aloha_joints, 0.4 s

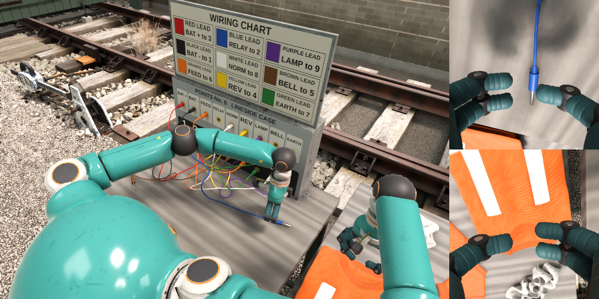R joints 104 112 -67 108 110 -98 -56, 395 -449 1034, -1 0 -100, 18 98 0, 21, tips 0 -20 129, 12 18 131, -12 19 130. L joints 122 8 -81 54 -80 87 85, 493 -163 904, -2 0 -100, 97 25 -2, 22, tips 0 20 129, 12 -19 130, -12 -18 130. Torso joints 414. Base. Camera -148 -446 1705, 63 48 -62, 61 -79 1
[2.127, 0.144, -1.415, 0.943, -1.392, 1.522, 1.492, 0.17, 0.000, 0.020, 0.129, 0.012, -0.019, 0.130, -0.012, -0.018, 0.130, 1.809, 1.949, -1.168, 1.888, 1.927, -1.717, -0.972, 0.17, 0.000, -0.020, 0.129, 0.012, 0.018, 0.131, -0.012, 0.019, 0.130, 0.414, 0.000, 0.000, 0.000]

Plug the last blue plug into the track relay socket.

[2.119, 0.099, -1.424, 0.838, -1.406, 1.513, 1.398, 0.17, 0.000, 0.020, 0.129, 0.012, -0.019, 0.131, -0.012, -0.019, 0.130, 1.809, 1.949, -1.168, 1.887, 1.928, -1.716, -0.973, 0.17, 0.000, -0.020, 0.130, 0.012, 0.019, 0.131, -0.012, 0.019, 0.131, 0.414, 0.000, 0.000, 0.000]
